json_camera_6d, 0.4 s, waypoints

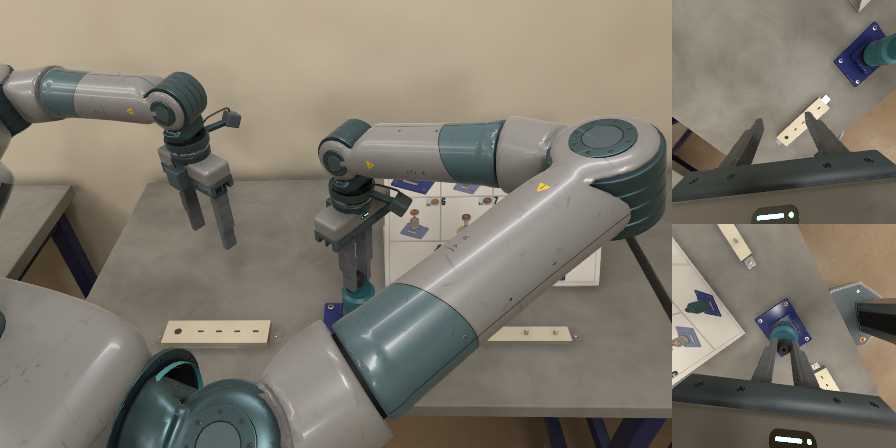R 36 92 912, 7 76 65, -69 50 -52, 24. L -223 13 955, 6 76 65, 77 38 -51, 77. Base. Camera 1654, -6 -76 -65
{"right": {"position": [0.036, 0.092, 0.912], "rotation": [0.724, 0.408, -0.556, -0.686, 0.504, -0.524], "gripper": 0.024}, "left": {"position": [-0.223, 0.013, 0.955], "rotation": [0.637, -0.529, 0.560, 0.768, 0.381, -0.514], "gripper": 0.077}, "base": [0.000, 0.000, 0.000]}

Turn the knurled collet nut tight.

{"right": {"position": [0.036, 0.093, 0.913], "rotation": [-0.264, 0.636, -0.725, -0.962, -0.122, 0.243], "gripper": 0.000}, "left": {"position": [-0.223, 0.013, 0.955], "rotation": [0.637, -0.529, 0.560, 0.768, 0.381, -0.514], "gripper": 0.077}, "base": [0.000, 0.000, 0.000]}
